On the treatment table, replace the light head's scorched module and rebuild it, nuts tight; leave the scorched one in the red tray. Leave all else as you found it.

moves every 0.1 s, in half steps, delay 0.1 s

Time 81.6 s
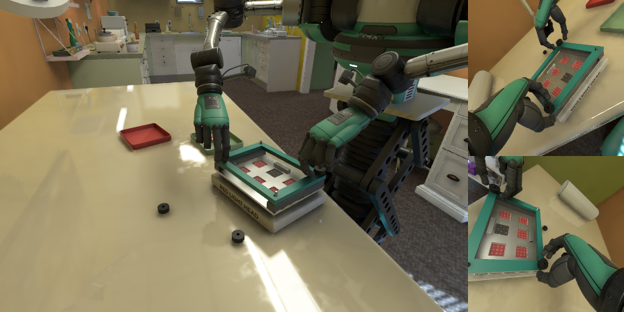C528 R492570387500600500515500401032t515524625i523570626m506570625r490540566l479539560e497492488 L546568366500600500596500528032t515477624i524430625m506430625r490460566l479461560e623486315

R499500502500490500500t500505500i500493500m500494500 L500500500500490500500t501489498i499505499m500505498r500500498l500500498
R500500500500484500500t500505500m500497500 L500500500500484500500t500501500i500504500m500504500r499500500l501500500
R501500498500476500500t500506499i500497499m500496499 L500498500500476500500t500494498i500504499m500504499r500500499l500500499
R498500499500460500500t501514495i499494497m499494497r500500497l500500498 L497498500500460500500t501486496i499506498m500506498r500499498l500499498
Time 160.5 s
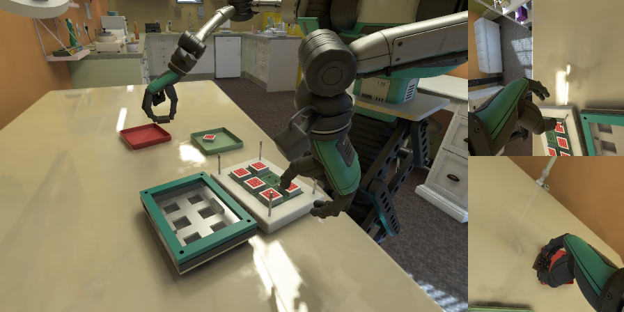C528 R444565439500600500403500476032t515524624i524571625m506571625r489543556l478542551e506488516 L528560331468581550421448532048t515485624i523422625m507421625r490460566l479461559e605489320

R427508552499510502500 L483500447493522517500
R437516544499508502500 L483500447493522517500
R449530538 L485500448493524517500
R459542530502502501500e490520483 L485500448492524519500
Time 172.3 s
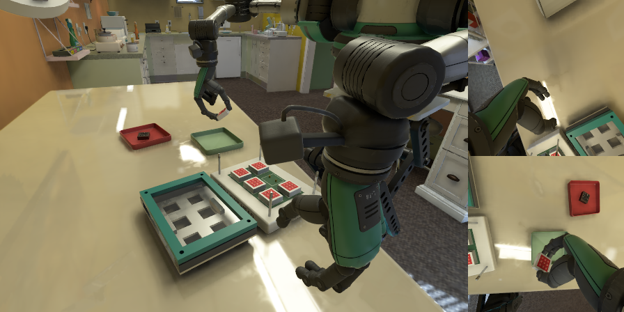C528 R492559434567574496427567517033t515523624i523570625m506570625r490542556l478541551e504489512 L521560306464577553457436563048t515485624i523422625m507421625r490460566l479461559e608490318

R517474468497498466500
R514480476498500474500e490492473
R509486487500500483500e494494484
R505492493500500490500
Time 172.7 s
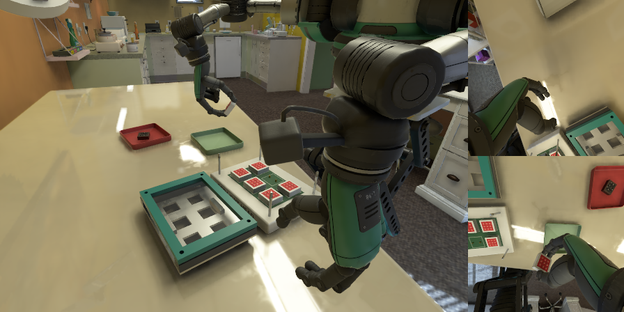C528 R496553428583555496446583515033t515523624i523570625m506570625r490542556l478541551e501489504 L521560306464577553457436563048t515485624i523422625m507421625r490460566l479461559e608490318

hold
Ri500489498r500501499
hold
hold
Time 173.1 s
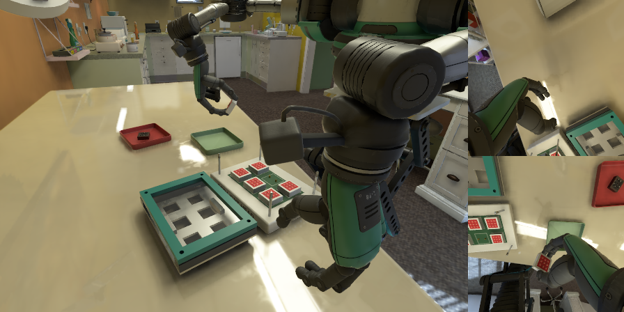C528 R497552427586551496450585515033t515523624i524570625m506570625r490542556l478541551e500489503 L521560306464577553457436563048t515485624i523422625m507421625r490460566l479461559e608490318

R502500497502502504500
R506500492504502508500
R510502485508504513500
R516502477512508518500
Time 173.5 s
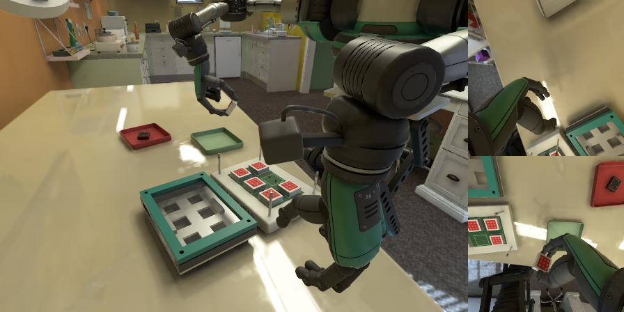C528 R497552426584554496448584517033t515523624i525570626m507571625r490543556l478541551e500488502 L521560306464577553457436563048t515485624i523422625m507421625r490460566l479461559e608490318

R522504469517514524500
R526506462521518532500
R531506456522520538500
R535508454522522538500
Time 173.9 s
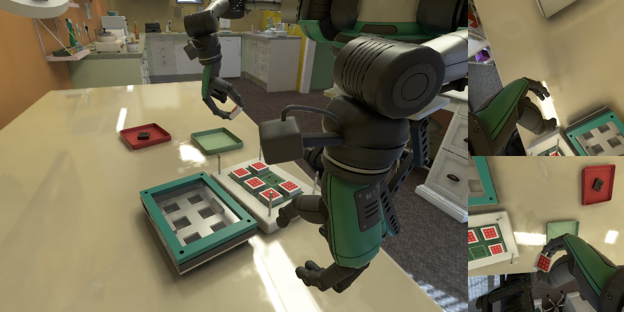C528 R501554419573568496436570532033t515523624i525570626m507571625r490543556l478541551e498486496 L521560306464577553457436563048t515485624i523422625m507421625r490460566l479461559e608490318

R534508451521526539500e492472414
R534510451520528541500e497474407
R534508451517530541500
R534510451516530540500
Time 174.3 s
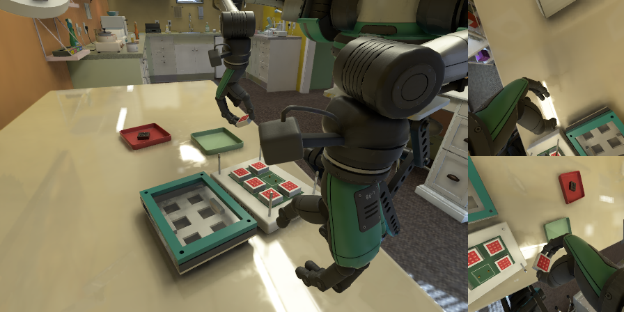C528 R508556409549587498427543554033t515523624i525570626m507571625r490543556l478541551e496481478 L521560306464577553457436563048t515485624i523422625m507421625r490460566l479461559e608490318

R534510451513530541500
R536512452509530540500
R533516452506528536500
R530520453504524529500
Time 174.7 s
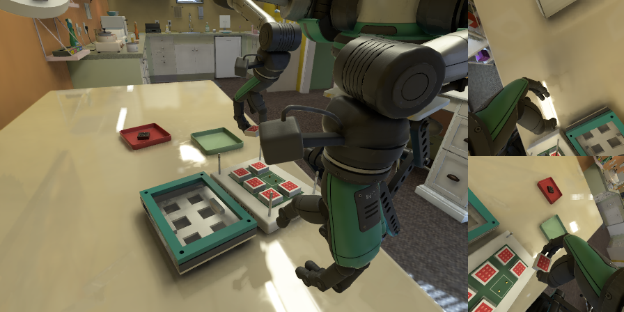C528 R514559398521598499433515572033t515523624i525570626m507571625r490543556l478541551e500480456 L521560306464577553457436563048t515485624i523422625m507421625r490460566l479461559e608490318

R530524457501518523500
R529526459500514517500
R524530463500508510500
R519530467499504504500
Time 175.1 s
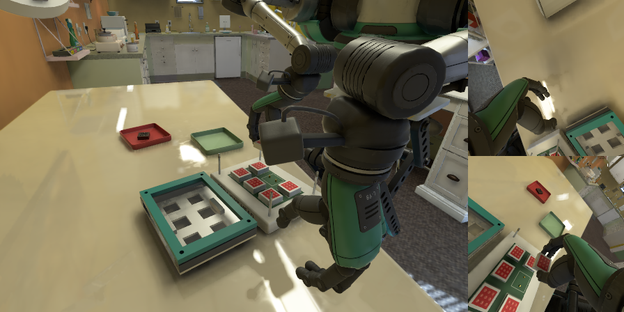C528 R520564388502600500443501582033t515523624i525570626m507571625r490543556l478541551e507484439 L521560306464577553457436563048t515485624i523422625m507421625r490460566l479461559e608490318

R516526474
R512520479
R508514486t503521494i498489497
R505508493
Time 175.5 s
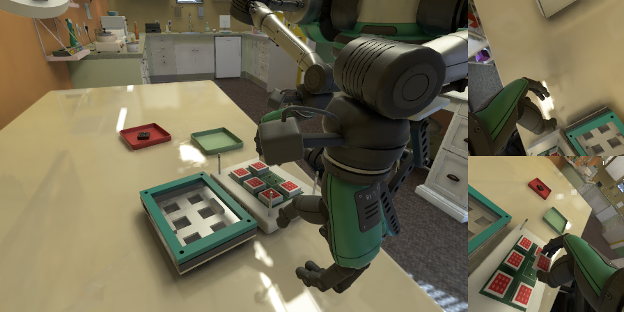C528 R523570382500600500444500583033t515523624i525570626m507571625r490543556l478541551e512488432 L521560306464577553457436563048t515485624i523422625m507421625r490460566l479461559e608490318

hold
R500500500
R500500500
hold
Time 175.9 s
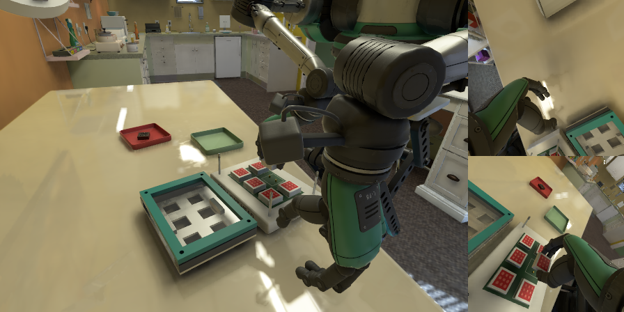C528 R524571381500600500444500583032t516523624i524570626m507571625r490543556l478541551e512489431 L521560306464577553457436563048t515485624i523422625m507421625r490460566l479461559e608490318

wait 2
R502502501
R502508501
R503516500
R503522500500498500500
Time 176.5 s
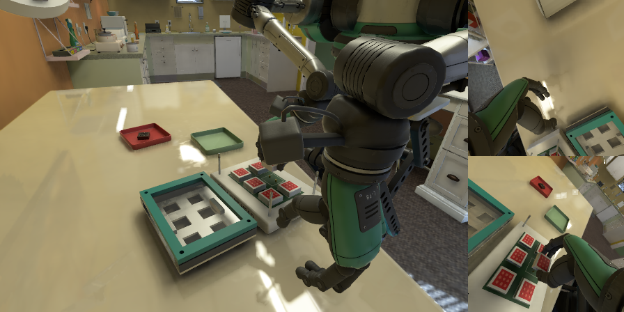C528 R524573381500600500444500583032t516523624i524570626m507571625r490543556l478541551e513490431 L521560306464577553457436563048t515485624i523422625m507421625r490460566l479461559e608491318

R504524501
R503524502500498500500
R502522501
R500516500
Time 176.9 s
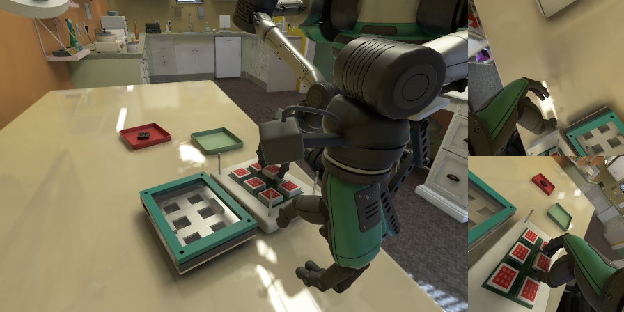C528 R525578382501600500443500582032t516523624i524570626m507571625r490543556l478541551e513493430 L521560306464577553457436563048t515485624i523422625m507421625r490460566l479461559e608491318

R500512500
R500512500t501520495m499490496
R500510500
R500508500
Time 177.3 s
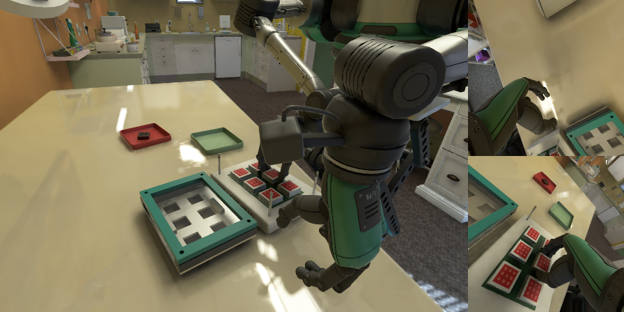C528 R525581381500600500443500582032t516523624i524570625m506570625r490543556l478541551e514494430 L521560306464577553457436563048t515485624i523422625m507421625r490460566l479461559e608490318

R502508501
R502510501
hold
hold
Rt501516497i499492499m500494499
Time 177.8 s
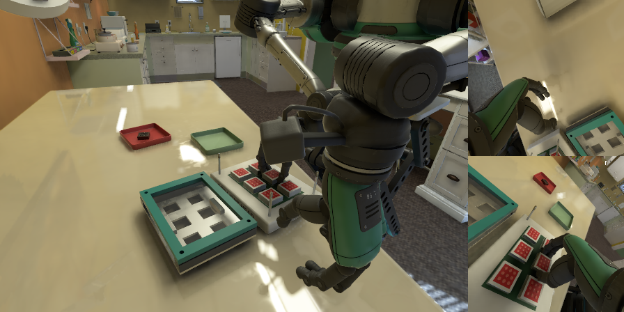C528 R525581381500600501443499582032t516523624i524570625m506570624r490543556l478541551e514495429 L521560306464577553457436563048t515485624i523422625m507421625r490460566l479461559e608491318

Rt500505499i500497499m500498499
Rt500499500i500501500m500501500
Rt500499500i500501500m500502500
Rt500499500i500502500m500503501
Rt500498500i500502500m500504501
